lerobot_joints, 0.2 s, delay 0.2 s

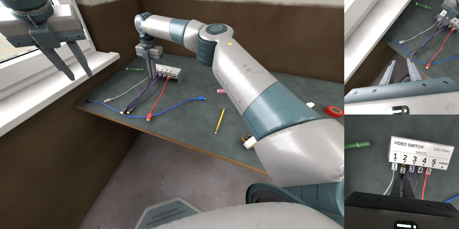R joints 99 7 -100 44 -80 89 -107, 802 -99 849, 4 -3 -100, -61 -79 0, 7. L joints 135 34 -106 116 108 -83 -95, 547 152 1047, 33 6 -94, 14 -99 -1, 38. Torso joints 528. Camera 132 -21 1252, 64 -19 -75, -28 -96 0
{"right_j1.pos": 98.7, "right_j2.pos": 7.4, "right_j3.pos": -100.0, "right_j4.pos": 43.9, "right_j5.pos": -80.4, "right_j6.pos": 89.0, "right_j7.pos": -106.5, "right_grip.pos": 6, "left_j1.pos": 135.0, "left_j2.pos": 34.3, "left_j3.pos": -105.9, "left_j4.pos": 115.5, "left_j5.pos": 107.5, "left_j6.pos": -83.5, "left_j7.pos": -95.5, "left_grip.pos": 30, "t1.pos": 528.3}

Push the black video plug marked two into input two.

{"right_j1.pos": 98.5, "right_j2.pos": 7.1, "right_j3.pos": -100.0, "right_j4.pos": 42.6, "right_j5.pos": -80.6, "right_j6.pos": 88.9, "right_j7.pos": -107.6, "right_grip.pos": 0, "left_j1.pos": 134.9, "left_j2.pos": 34.2, "left_j3.pos": -105.9, "left_j4.pos": 115.4, "left_j5.pos": 107.5, "left_j6.pos": -83.5, "left_j7.pos": -95.5, "left_grip.pos": 30, "t1.pos": 528.3}
